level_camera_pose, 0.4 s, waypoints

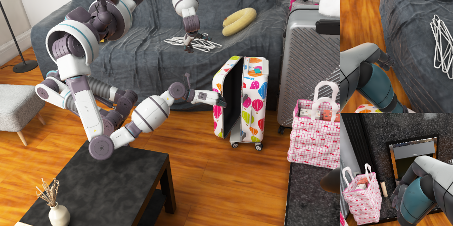R 168 948 1368, 61 69 38, 70 -26 -66, 0, tips 30 55 100, 26 59 153, 9 54 93. L 98 847 1882, 63 65 43, 78 -52 -34, 119, tips 21 14 152, 30 -130 154, 6 -130 154. Camera 1521, -6 58 81, 99 11 0
R542737592561569538570474434000t500500500i500500500m500500500 L524712721563565543578448466119t500500500i500500500m500500500

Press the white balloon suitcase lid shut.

R550744600555574538579468448000t500499501i500501500 L522720720554571546580440497119
